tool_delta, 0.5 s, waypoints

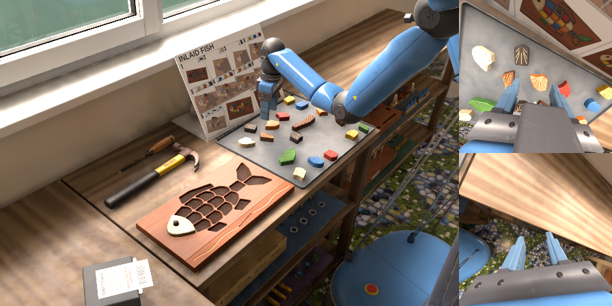R 666 676 1548, -19 88 44, 16 -42 89, 42. L 143 802 1338, 0 100 0, 43 0 90, 62. Base. Camera 876, 1 59 81, 100 -1 0

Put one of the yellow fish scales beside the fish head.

L491686514499499492500 B500500500
